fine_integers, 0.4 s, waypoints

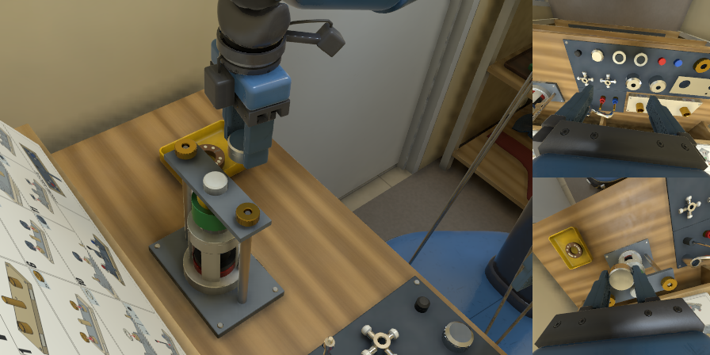R 634 -128 210, 0 0 -100, 8 100 -1, 40. L 467 221 185, 28 0 -96, 0 100 0, 94. Base. Camera 916 297 703, -41 -54 -73, -84 54 6
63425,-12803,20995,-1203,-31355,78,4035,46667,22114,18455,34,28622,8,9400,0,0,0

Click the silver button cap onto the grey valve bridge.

68347,-10852,21505,-1197,-31387,52,2920,46692,22119,18440,36,28625,6,9400,-7,-4,1
